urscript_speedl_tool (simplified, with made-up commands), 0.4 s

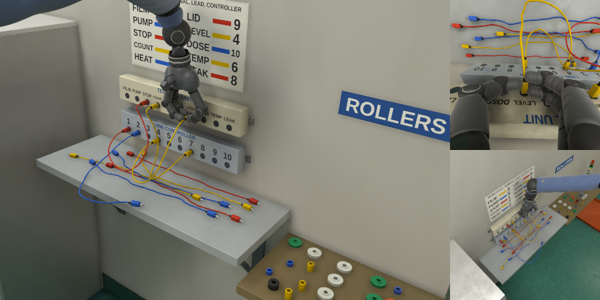R -92 489 1215, 10 99 14, -81 0 59, 5, tips 0 -16 158, 15 8 160, -15 15 160. Base. Camera 697, 2 43 90, 100 -5 0

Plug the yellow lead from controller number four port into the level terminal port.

speedl(in_tool([-0.009, 0.005, -0.005, 0.00, 0.23, 0.06]), a=5)
rq_move(255)
set_thumb([0.000, 0.000, 0.000])
set_index([0.000, 0.000, 0.000])
set_middle([0.000, 0.000, 0.000])
set_base([-0.001, 0.000, -0.001])
